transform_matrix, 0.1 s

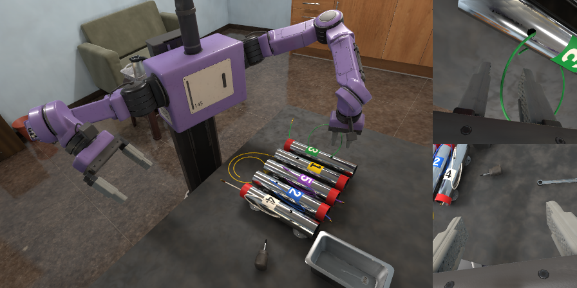R 411 -393 308, 58 40 -71, 57 -82 0, 94. L 513 257 100, -10 15 -98, -84 -54 0, 35. Base. Camera 881 -415 737, -67 36 -65, 56 82 -13
right matrix: 0.576 0.573 0.583 0.411 0.407 -0.820 0.404 -0.393 0.709 0.004 -0.705 0.308; gripper: 0.094
left matrix: 0.531 -0.842 -0.096 0.513 -0.829 -0.540 0.146 0.257 -0.175 0.002 -0.985 0.100; gripper: 0.035
base: 0.000 0.000 0.000

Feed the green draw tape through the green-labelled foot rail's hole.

right matrix: 0.576 0.573 0.583 0.411 0.407 -0.819 0.404 -0.393 0.709 0.004 -0.705 0.308
left matrix: 0.524 -0.846 -0.094 0.513 -0.834 -0.533 0.147 0.257 -0.175 0.002 -0.985 0.100; gripper: 0.046
